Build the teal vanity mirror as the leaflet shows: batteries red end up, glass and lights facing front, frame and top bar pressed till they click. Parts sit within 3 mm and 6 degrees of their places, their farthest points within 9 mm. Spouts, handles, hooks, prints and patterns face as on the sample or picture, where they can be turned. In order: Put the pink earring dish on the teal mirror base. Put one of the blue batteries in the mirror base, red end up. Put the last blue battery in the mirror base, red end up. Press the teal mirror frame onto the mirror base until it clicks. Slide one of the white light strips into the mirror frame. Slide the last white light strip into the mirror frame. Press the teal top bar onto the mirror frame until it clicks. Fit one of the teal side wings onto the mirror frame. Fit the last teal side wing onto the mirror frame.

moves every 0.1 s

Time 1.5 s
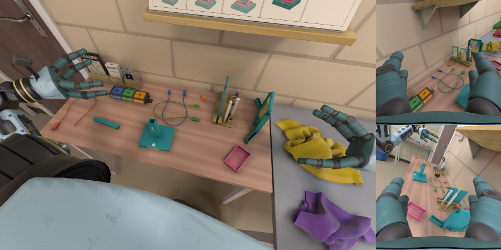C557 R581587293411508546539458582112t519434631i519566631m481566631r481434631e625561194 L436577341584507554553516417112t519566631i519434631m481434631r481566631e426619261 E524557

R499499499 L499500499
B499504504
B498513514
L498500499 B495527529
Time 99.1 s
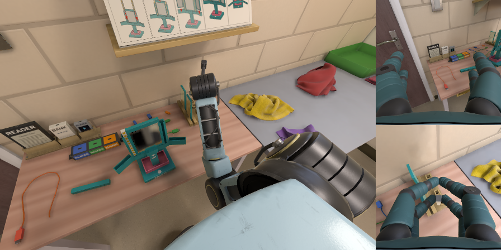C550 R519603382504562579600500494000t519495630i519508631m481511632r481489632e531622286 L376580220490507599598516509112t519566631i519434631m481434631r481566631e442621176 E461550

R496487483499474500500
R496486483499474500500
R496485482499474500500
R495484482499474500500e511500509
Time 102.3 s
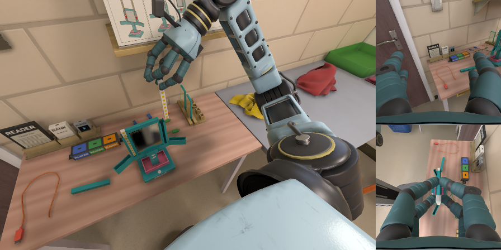C550 R486557329437570466452500588000t519495630i519508630m481511632r481489632e566577333 L376580220489507599598516509112t519566631i519434631m481434631r481566631e442621176 E461550

R492496491499492501500e491495504
R495498494
hold
hold
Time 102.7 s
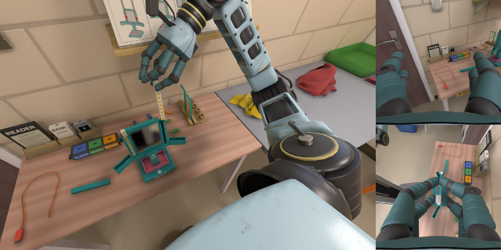C550 R483556327439569461446500584000t519495630i519508630m481511632r481489632e564576334 L376580220490507599598516509112t519566631i519434631m481434631r481566631e442621176 E461550

hold
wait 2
R500502500
R499503500500501501500
R498504500
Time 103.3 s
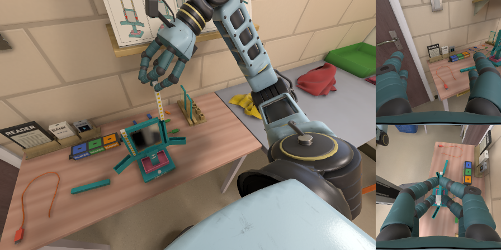C550 R483556327439569461446500584000t519495630i519508630m481511632r481489632e564576334 L376580220490507599598516509112t519566631i519434631m481434631r481566631e442621176 E461550

R498504499
R498504499500501500500
R498504499
R499505499
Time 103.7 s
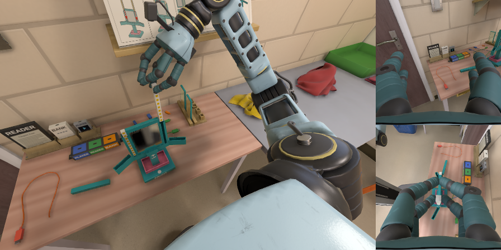C550 R482558327438568461447500585000t519495630i519508630m481511632r481489632e565577334 L376580220490507599598516509112t519566631i519434631m481434631r481566631e442621176 E461550

R500505499
R501506499
R501506499
R501506500
